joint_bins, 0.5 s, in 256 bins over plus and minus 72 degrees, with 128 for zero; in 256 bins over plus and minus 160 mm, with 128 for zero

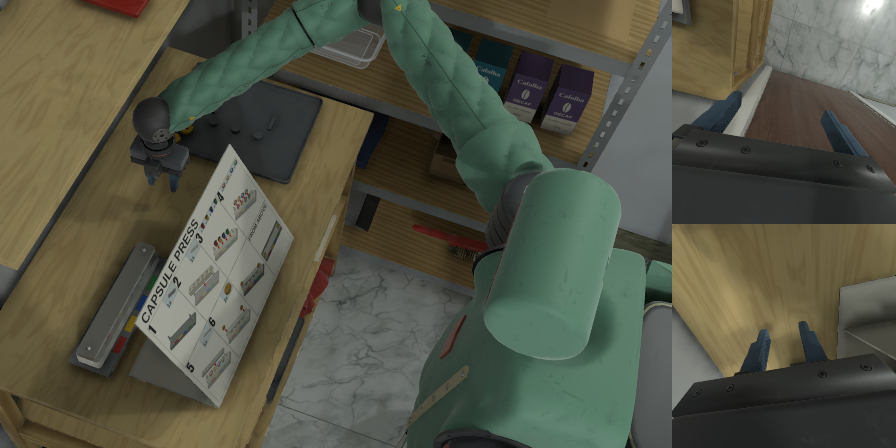R joints 92 54 -118 93 -91 63 131, 793 -412 87, 0 0 -100, -100 3 0, 40. L joints 68 38 -68 86 -108 96 -137, 887 231 209, 0 0 -100, 0 100 0, 110. Torso joints 769. Base. Camera 287 568 1635, 7 -54 -84, -96 -27 10

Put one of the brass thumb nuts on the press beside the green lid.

126 134 129 112 136 127 103 92 128 128 128 128 128 128 128 255 125 128 128 128
